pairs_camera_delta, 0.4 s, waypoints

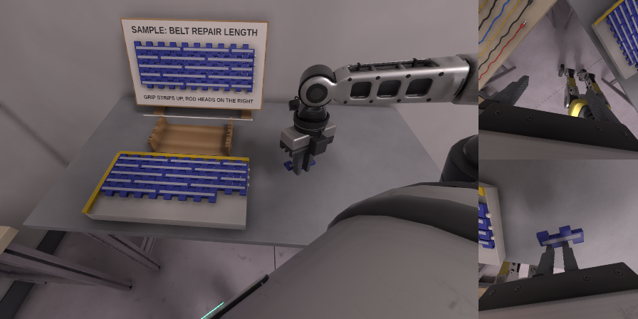R 158 21 498, 8 75 66, 91 -32 26, 17. L -376 101 63, 0 63 78, 85 -41 33, 110. Base. Head -32 51. Camera 483, 0 -63 -78

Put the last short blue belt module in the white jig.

R: position x=-90 y=+39 z=-32 rotation rx=+0.2 ry=+8.5 rz=+10.9 grip=-17 | L: position x=+1 y=+0 z=+0 | base forward=+0 left=+0 turn_left=+0.0 | head pan=+0.1 tilt=+0.0
